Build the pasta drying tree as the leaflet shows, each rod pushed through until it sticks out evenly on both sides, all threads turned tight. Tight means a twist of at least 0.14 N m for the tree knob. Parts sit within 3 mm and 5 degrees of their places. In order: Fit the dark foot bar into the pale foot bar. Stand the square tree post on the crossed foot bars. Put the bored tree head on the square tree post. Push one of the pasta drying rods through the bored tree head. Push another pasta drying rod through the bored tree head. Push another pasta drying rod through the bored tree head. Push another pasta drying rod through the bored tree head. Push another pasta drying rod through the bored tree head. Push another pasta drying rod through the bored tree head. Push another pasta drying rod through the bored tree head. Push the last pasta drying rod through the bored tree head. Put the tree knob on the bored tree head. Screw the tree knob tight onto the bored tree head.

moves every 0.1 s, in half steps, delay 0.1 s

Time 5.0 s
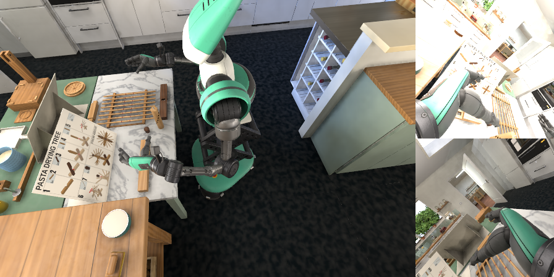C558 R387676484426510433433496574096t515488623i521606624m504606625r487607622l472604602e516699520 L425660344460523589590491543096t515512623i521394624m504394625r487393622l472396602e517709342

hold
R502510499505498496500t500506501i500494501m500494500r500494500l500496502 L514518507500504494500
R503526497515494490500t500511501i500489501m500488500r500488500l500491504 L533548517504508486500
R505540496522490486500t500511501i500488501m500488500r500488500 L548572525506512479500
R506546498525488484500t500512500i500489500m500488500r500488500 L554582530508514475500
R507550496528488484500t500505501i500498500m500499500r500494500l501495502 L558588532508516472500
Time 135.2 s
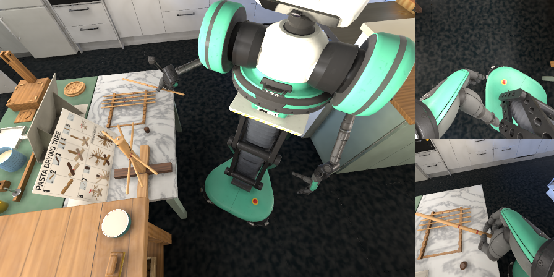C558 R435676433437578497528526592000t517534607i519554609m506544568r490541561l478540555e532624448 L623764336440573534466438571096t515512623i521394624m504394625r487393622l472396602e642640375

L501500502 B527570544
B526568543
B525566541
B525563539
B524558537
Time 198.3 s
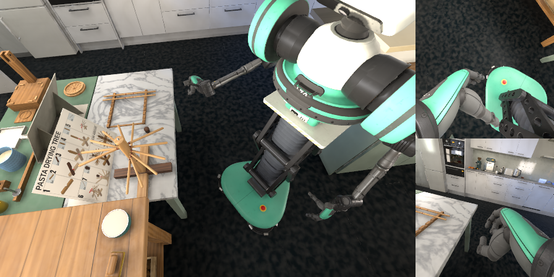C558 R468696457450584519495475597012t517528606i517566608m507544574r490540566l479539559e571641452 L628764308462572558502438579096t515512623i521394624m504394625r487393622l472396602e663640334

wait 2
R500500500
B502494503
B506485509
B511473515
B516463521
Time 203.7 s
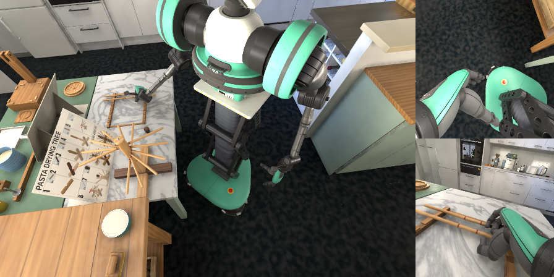C558 R371737484447584516488474596012t517528606i517566608m507544574r490540566l479539559e463648461 L575764351448572545480438576096t515512623i521394624m504394625r487393622l472396602e602640385

R500500500
hold
Rt500503500i500497500
Rt500505500i500495500
hold
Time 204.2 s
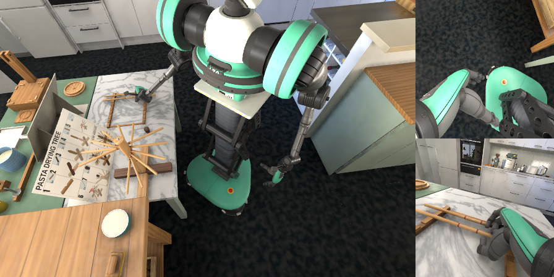C558 R371737484448584516488474596011t517529606i517566608m507544574r490540566l479539559e462648461 L575764351448572545480438576096t515512623i521394624m504394625r487393622l472396602e602640385

Ri500495500
Ri500495500
Rt500501500i501495500
Rt501502500i501495500
Rt501503500i501495500
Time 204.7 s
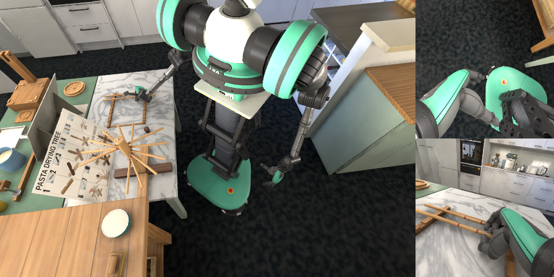C558 R371737484448584516488474596002t517533607i518558608m507544574r490540566l479539559e462648461 L575764351448572545480438576096t515512623i521394624m504394625r487393622l472396602e602640385

Rt500503500i500495500
Rt500499499i500499499
Rt500501498i500498497m499500498r500500498l500500499
Rm500500497r500500497l500500498
Rt500503499i500497499m500500497l500500497
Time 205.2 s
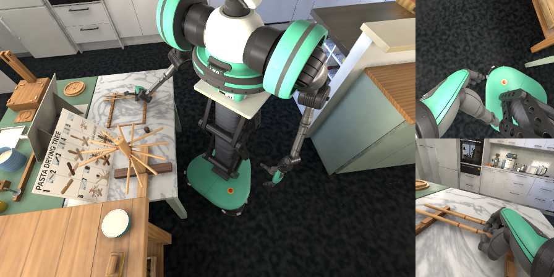C558 R371737484448584516488474596000t518534606i519555608m507544573r490540565l479539559e462648461 L575764351448572545480438576096t515512623i521394624m504394625r487393622l472396602e602640385

Rm500500497r500500497
Rm500500497r500501498l500501498
R501496502
R507482502
R511464501
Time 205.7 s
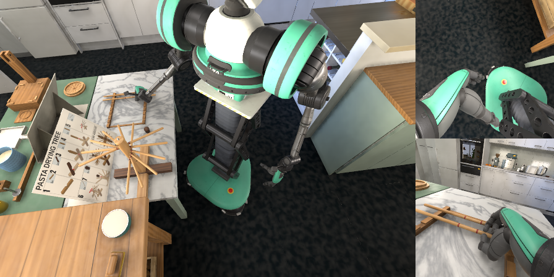C558 R371737484448584516488474596000t518534606i519555608m507544569r490541561l478540556e463648461 L575764351448572545480438576096t515512623i521394624m504394625r487393622l472396602e602640385

R507450496
R497440490500502503500
R479434476
R469432463e495492510
R466434453e487496506
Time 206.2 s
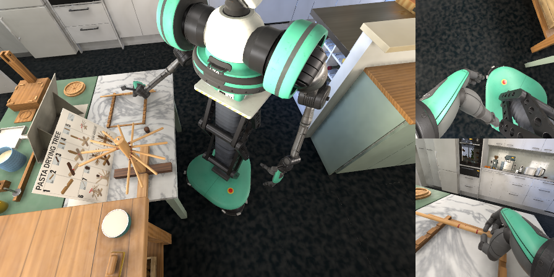C558 R371724482447583516489474596000t518534606i519555608m507544568r490541561l478540556e469646467 L575764351448572545480438576096t515512623i521394624m504394625r487393622l472396602e602640385

R469440451e484498500
R478456458500500497500
R487470472
R494486487
R498494494
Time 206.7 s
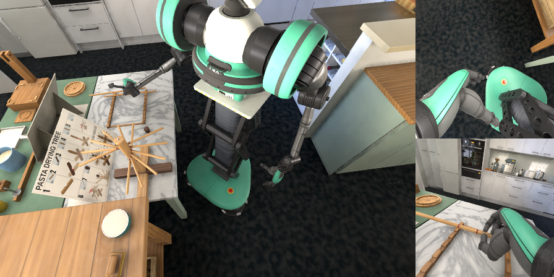C558 R364711472448584516489474596000t518534606i519554608m507544568r490541561l478540556e466646467 L575764351448572545480438576096t515512623i521394624m504394625r487393622l472396602e602640385

hold
hold
hold
B492500493
B479502481
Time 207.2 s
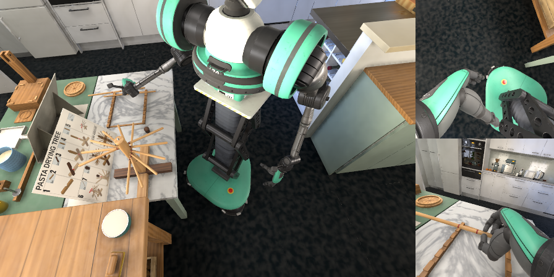C558 R364710471448584516489474596000t518534606i519554608m507544568r490541561l478540556e466646467 L575764351448572545480438576096t515512623i521394624m504394625r487393622l472396602e602640385

B463504468
R509496511 B452506459
B443507451
B440508448
B441507449
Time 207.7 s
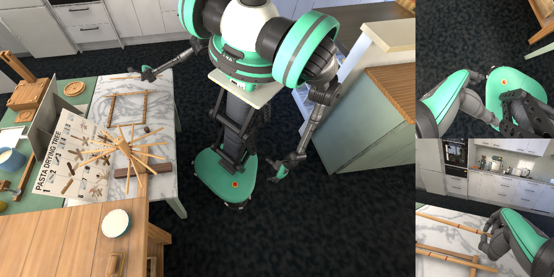C558 R392710508451584523502474597000t518534606i519554608m507544568r490541561l478540556e488646486 L585764360455573552491438578096t515512623i521394624m504394625r487393622l472396602e614640389

B448507454
B458505462
B471503474
B485501487
hold
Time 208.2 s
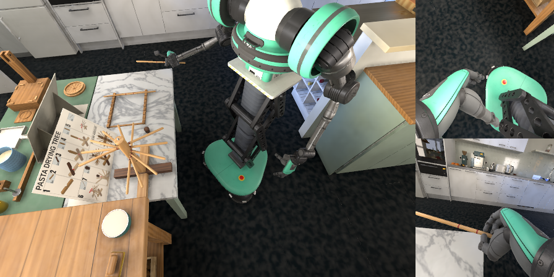C558 R425710539453584529514474596000t518534606i519554608m507544568r490541561l478540556e520646506 L596765366462572557502439579096t515512623i521394624m504394625r487393622l472396602e630640392

hold
hold
hold
hold
hold
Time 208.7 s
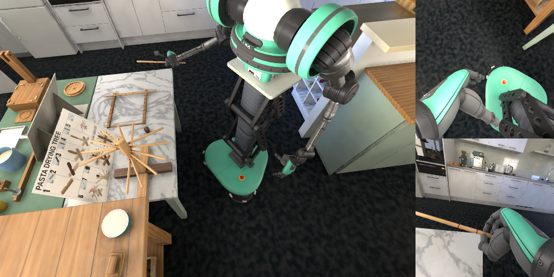C558 R424710538454584530515474595000t518534606i519554608m507544568r490541561l478540556e521646507 L595764366462572558502438579096t515512623i521394624m504394625r487393622l472396602e631640392

hold
hold
R492488462500492497500
R487474429500484497500
R485464405500480497500
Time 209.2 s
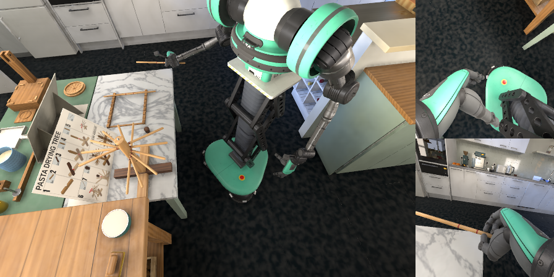C558 R423708534454584528511474596000t518534606i519554608m507544568r490541561l478540556e522646507 L595764366462573558501438579096t515512623i521394624m504394625r487393622l472396602e631640392

R486462399502478496500e499502496
R485462395502478496500e495502497
R486464394500476497500
R489464394500476497500
R495462395500476497500
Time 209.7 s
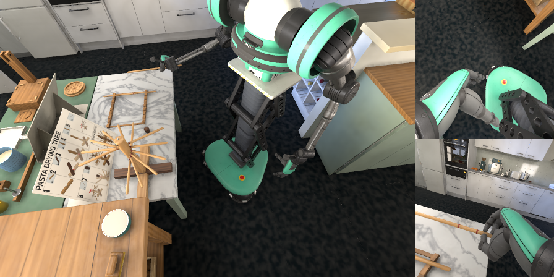C558 R419699507452585520491473596000t518534606i519554608m507544568r490541561l478540556e522647505 L595764366462572558502438579096t515512623i521394624m504394625r487393622l472396602e631640392

R499462393499478498500e491506489
R502464394499478498500e488506489
R506462395499478498500e487508488
R510462397499476498500i501496498r500500499e490508485
R513460397500476500500e490510482
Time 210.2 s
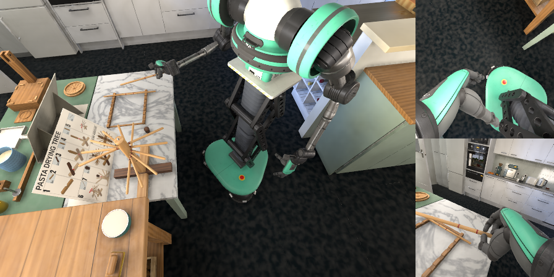C558 R419689479450586510472473592000t518534606i519554608m507544568r490541561l478540556e519649502 L595764366462572558502438579096t515512623i521394624m504394625r487393622l472396602e631640392

R517458396498476501500e489510481
R521458398498478501500e488510479
R525458400498478501500e489508478
R530458402497476503500e491508477
R535458402496476501500e493510477
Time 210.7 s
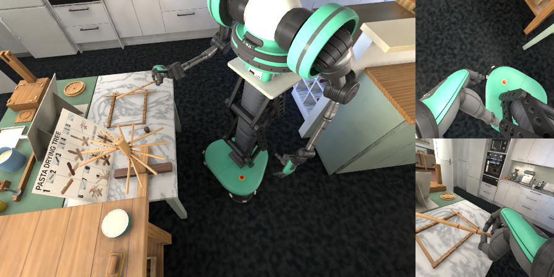C558 R424679452449586499454474585000t518534607i519554608m507544568r490541561l478540555e516651496 L595764366462572558502438579096t515512623i521394624m504394625r487393622l472396602e631640392

R541458405496476501500e492510475
R543456409497476503500
R549456412497476503500
R554456415495476504500
R559458418495476504500e500506479
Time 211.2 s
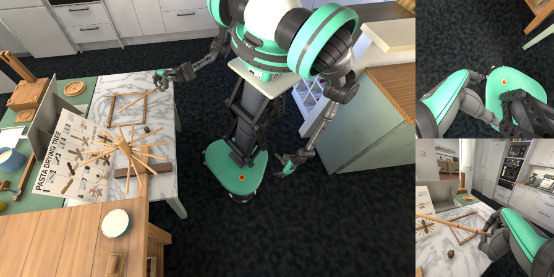C558 R435667428449585486437475574000t518534607i519554608m507544568r490541561l478540555e514654489 L595764366462572558502438579096t515512623i521394624m504394625r487393622l472396602e631640392

R565462422493474504500e500506482
R563472429493476504500e504506483
R554484436494478502500e507506484
R533504446496484501500e503502485
R515522456497490500500
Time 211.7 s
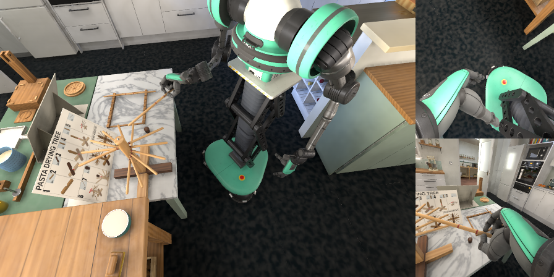C558 R450660408451582471424476561000t518534607i519554608m507544568r490541561l478540555e515656484 L595764366462572558502438579096t515512623i521394624m504394625r487393622l472396602e631640392

R500526472498494501500
R494522484
R495512494
R497504497
hold
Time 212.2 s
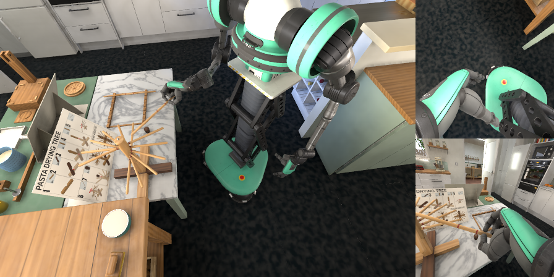C558 R450665402451582469422476558000t518534607i519554608m507544568r490541561l478540555e515656482 L595764366462572558502438579096t515512623i521394624m504394625r487393622l472396602e630640392

hold
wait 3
R495506491500502500500
R490510482500504500500
R490508479500504500500
R493506485500504500500
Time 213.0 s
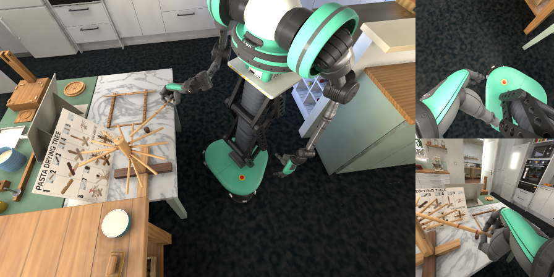C558 R448667400451582470423476559000t518534607i519554608m507544568r490541561l478540555e515656479 L595764366462572558502438579096t515512623i521394624m504394625r487393622l472396602e631640392

hold
hold
hold
R500500500
R499500498
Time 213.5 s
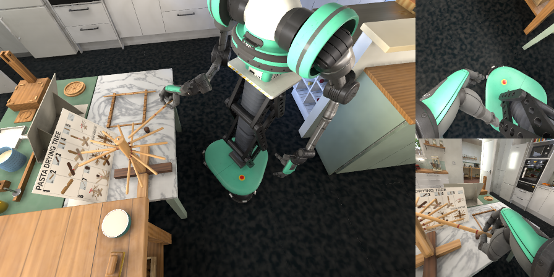C558 R448667399450582470424476560000t518534607i519554608m507544568r490541561l478540555e514657477 L595764366462572558502438579096t515512623i521394624m504394625r487393622l472396602e631640392

hold
hold
hold
R496498495
R494498490
R491498486
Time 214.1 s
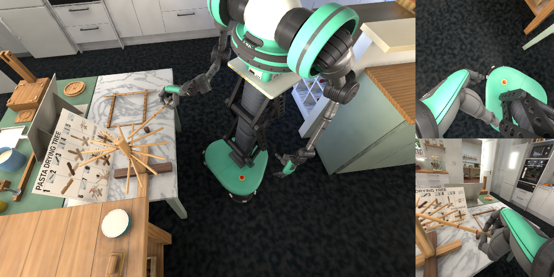C558 R447667398450581470424476560000t518534607i519554608m507544568r490541561l478540555e514657476 L595764366462572558502438579096t515512623i521394624m504394625r487393622l472396602e631640392

R490498485
R490498485
R491498486
R492500488
R492500491
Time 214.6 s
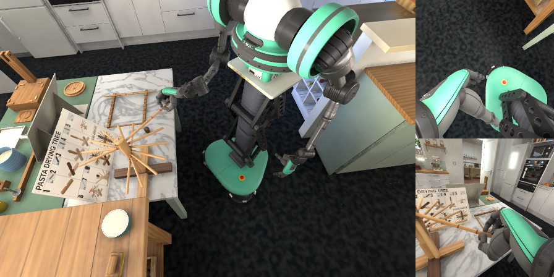C558 R445667394450582470424476561000t518534607i519554608m507544568r490541561l478540555e513657472 L595764366462572558502438579096t515512623i521394624m504394625r487393622l472396602e631640392

hold
hold
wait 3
R492498488
R484498475502500499500
R475496464505500496500
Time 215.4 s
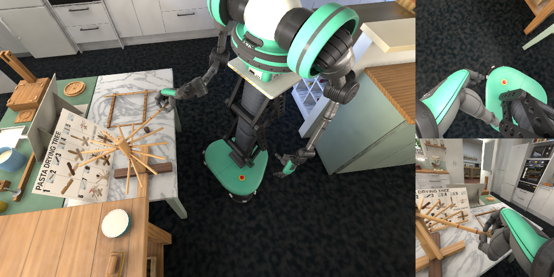C558 R444667393450582470424476560000t518534607i519554608m507544568r490541561l478540555e512657470 L595764366462572558502438579096t515512623i521394624m504394625r487393622l472396602e631640392

R469496458506502495500e470496446
R464496452505502496500
R462498449505502496500
R461498444
R461498441
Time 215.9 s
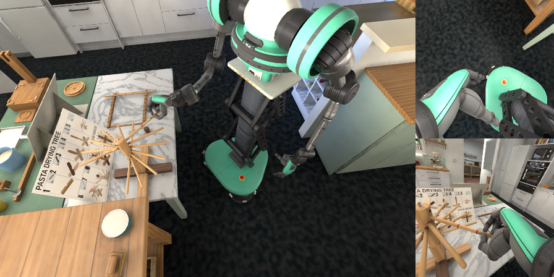C558 R435667382453584475424476561000t518534607i519554608m507544568r490541561l478540555e505656456 L595764366462572558501438579096t515512623i521394624m504394625r487393622l472396602e631640392

R461498441e465478449
R462500446e451472458
R467500457e459476470
R477500473
R490500485
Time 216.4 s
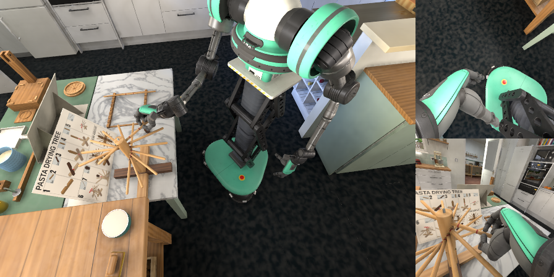C558 R425667368453585475424476561000t518534607i519554608m507544568r490541561l478540555e495650443 L595764366462572558502438579096t515512623i521394624m504394625r487393622l472396602e631640392

R498500494
hold
hold
hold
hold
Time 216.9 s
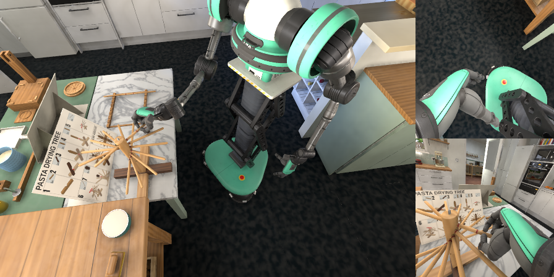C558 R424667366453585475424476561000t518534607i519554608m507544568r490541561l478540555e495649441 L595764366462572558502438579096t515512623i521394624m504394625r487393622l472396602e631640392

R491500492
R481500484e477486488
R475498474e466476482
R474498469e470474473
R477500467e474472472
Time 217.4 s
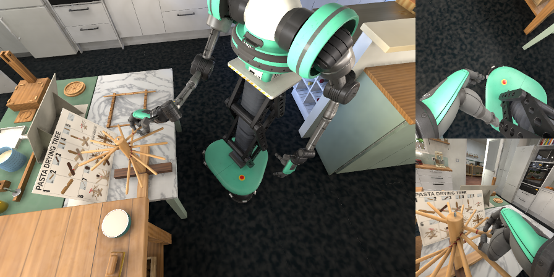C558 R420667363453585475424476561000t518534607i519554608m507544568r490541561l478540555e491646439 L595764366462572558502438579096t515512623i521394624m504394625r487393622l472396602e631640392

R480500470e472474476
R483498477e473478484
R488500486e481484490
Re486490496
R499500498
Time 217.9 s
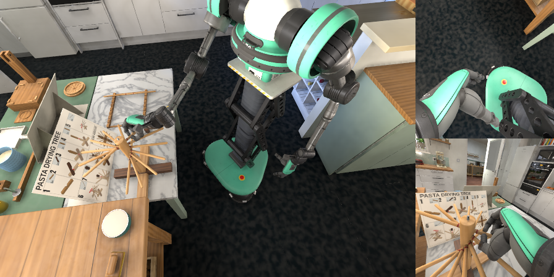C558 R415667357453585475424476561000t518534607i519554608m507544568r490541561l478540555e484640434 L595764366462572558502438579096t515512623i521394624m504394625r487393622l472396602e631640392

hold
hold
hold
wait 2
Rt500501500i500498499
Rt500500501i500499500
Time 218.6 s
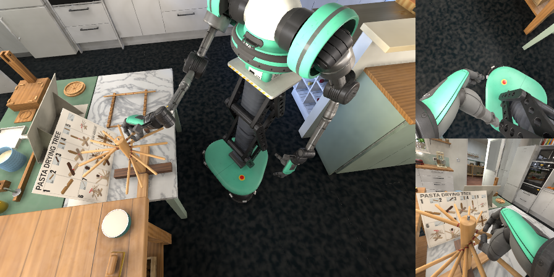C558 R415667357453585475424476561000t518534607i519554608m507544568r490541561l478540555e484639434 L595764366462572558502438579096t515512623i521394624m504394625r487393622l472396602e631640392

Rt500499500i500501500
Rt500498500i500502500
Rt500497501i500503500
Rt500497500i500504500
R500500500t500493499i499510499m500500502r500500502l500500501
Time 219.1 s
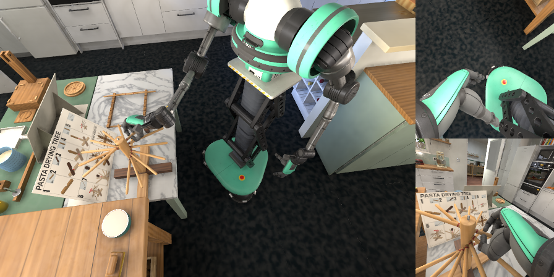C558 R415667357453585475424476561002t518532607i519556609m507544568r490541561l478540555e484639434 L595764366462572558502438579096t515512623i521394624m504394625r487393622l472396602e631640392

Rt500496499m500500504l500499502
Rt500499499m500500505r500500503l501499503
Ri499501500
Rr500500502l500500502
Rr500500502
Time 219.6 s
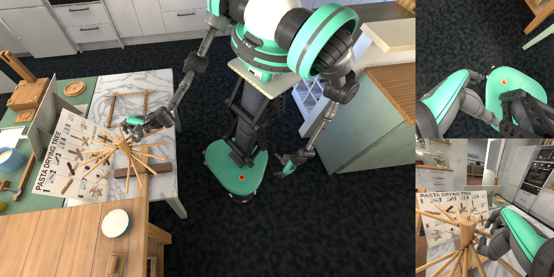C558 R415668357453585475424476561011t518528606i518565608m507544573r490541564l479539558e484639434 L595764366462572558502438579096t515512623i521394624m504394625r487393622l472396602e631640392

Rm500500501l500500501
hold
Rr500500501
R505490503t500499500i500501500
R515472508
R521458519499500498500e494508518
R522454529495504497500e494510524
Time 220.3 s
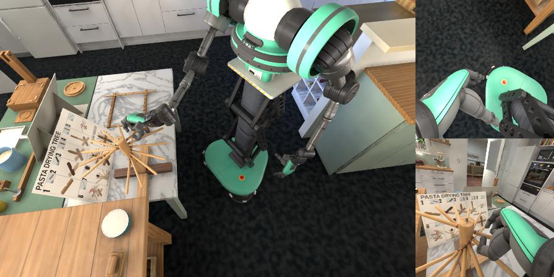C558 R417664358453585475424476561012t518528606i517566608m507544574r490541566l479539559e484640435 L595764366462572558502438579096t515512623i521394624m504394625r487393622l472396602e631640392

R516458541488506492500
R513466552481510487500
R506476566477514485500
R505486577476518484500
R507498589476520484500
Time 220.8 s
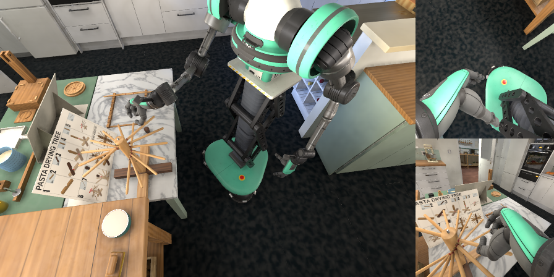C558 R421655370458584466428492569012t518528606i517566608m507544574r490541566l479539559e484645444 L595764366462572558502438579096t515512623i521394624m504394625r487393622l472396602e631640392

R510512596477520482500
R511524600483522483500e528528568
R514532601489522483500e531524568
R517540598494522487500e536520567
R520548595497520490500e543518566
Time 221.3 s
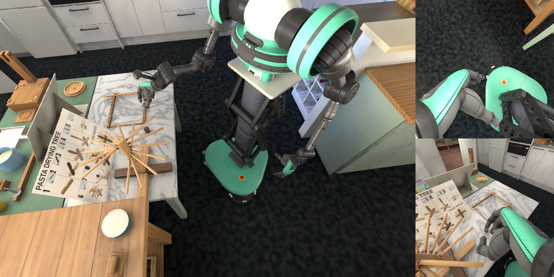C558 R425659395463583459442514581012t518528606i517566608m507544574r490541566l479539559e492652460 L595764366462572558502438579096t515512623i521394624m504394625r487393622l472396602e631640392

R523552593501520492500e544514565
R524556590504520492500e544510562
R524556587506520495500e543504560
R524560584509518495500
R524562582510518497500
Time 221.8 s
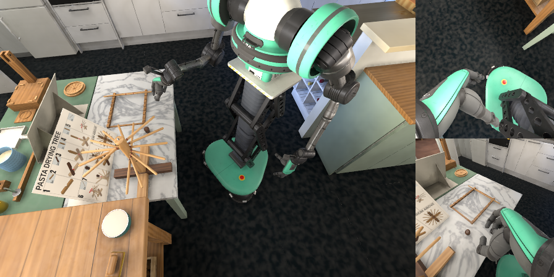C558 R432673418462586467458516589012t518528606i517566608m507544574r490541566l479539559e503655477 L595764366462572558502438579096t515512623i521394624m504394625r487393622l472396602e631640392

R523566580513518497500
R522568578516516500500
R519572575517516501500e531490542
R518576571520516502500e523492533
R514580566521516503500e518494519
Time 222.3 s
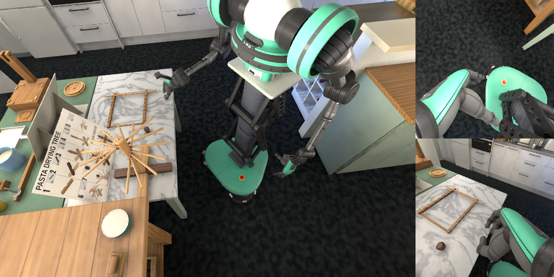C558 R438691439459590483472505596012t518528606i517566608m507544574r490541566l479539559e514654490 L595764366462572558502438579096t515512623i521394624m504394625r487393622l472396602e631640392

R511580559522514505500e515498508
R508576553522512505500e508500501
R506564542519510504500e503502495
R505546530513508502500
R501526517507504502500
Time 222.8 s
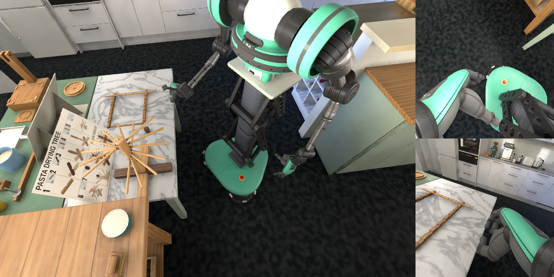C558 R440710454455589504483486598012t518528606i517566608m507544574r490541566l479539559e518653492 L595764366462572558502438579096t515512623i521394624m504394625r487393622l472396602e631640392

R501510507
hold
hold
B499498501
R500500500 B499492505
B500484510
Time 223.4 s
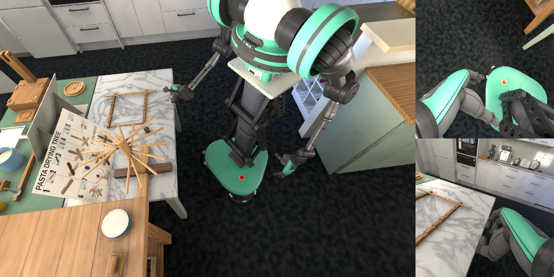C558 R441712456455589507484484597012t518528606i517566608m507544574r490541566l479539559e518653491 L595765366462572558501438579096t515512623i521394624m504394625r487393622l472396602e631640392

B500475515
B500467520
B500460525
B500455528
B499451531
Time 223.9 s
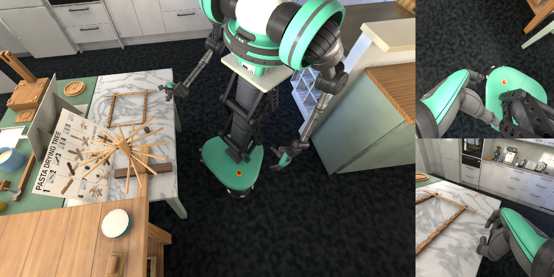C558 R431712460454589504478484596012t518528606i517566608m507544574r490541566l479539559e505653500 L591765380459572555497438579096t515512623i521394624m504394625r487393622l472396602e624640408

B500448532
B500447533
B500447533
B500449531
B500453528
